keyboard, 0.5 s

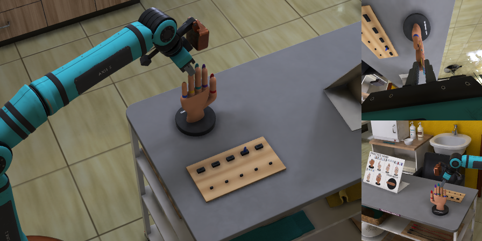R -20 1240 1276, 36 91 21, -52 0 86, 15. Camera 1480, -3 75 66, 100 4 0

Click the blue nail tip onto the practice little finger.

> d26 r31 s38
